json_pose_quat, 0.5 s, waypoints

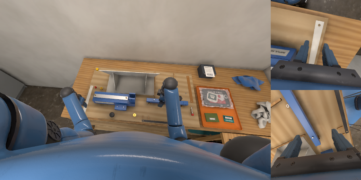R 422 -155 957, 0 0 -100, -96 28 0, 86. L 361 442 867, 0 0 -100, 1 100 0, 39. Base. Camera 94 6 1711, 46 4 -89, 9 -100 0
{"right": {"position": [0.422, -0.155, 0.957], "rotation": [0.001, 0.601, -0.799, 0.001], "gripper": 0.086}, "left": {"position": [0.361, 0.442, 0.867], "rotation": [0.000, -0.004, -1.000, 0.001], "gripper": 0.039}, "base": [0.000, 0.000, 0.000]}

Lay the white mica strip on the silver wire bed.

{"right": {"position": [0.423, -0.155, 0.957]}, "left": {"position": [0.358, 0.443, 0.822]}}
